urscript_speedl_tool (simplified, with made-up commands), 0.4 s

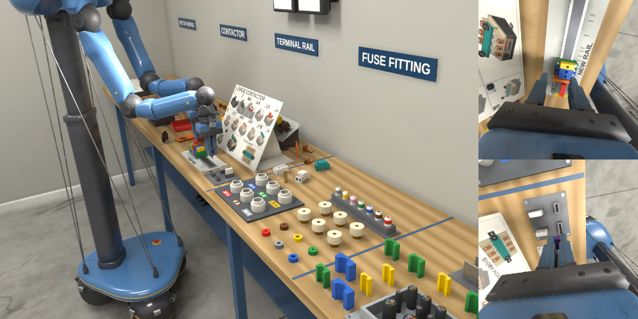R -163 653 1685, 0 100 0, -90 0 -44, 11. L -223 663 1916, 0 100 1, -91 0 -42, 41. Base. Camera 1623, -3 38 92, 100 8 0

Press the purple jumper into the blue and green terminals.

right: speedl(in_tool([-0.228, -0.029, -0.008, 0.00, 0.00, 0.00]), a=5)
right: rq_move(255)
left: speedl(in_tool([-0.215, -0.102, 0.004, 0.00, 0.01, 0.03]), a=5)
left: rq_move(143)
set_base([0.000, 0.000, 0.000])
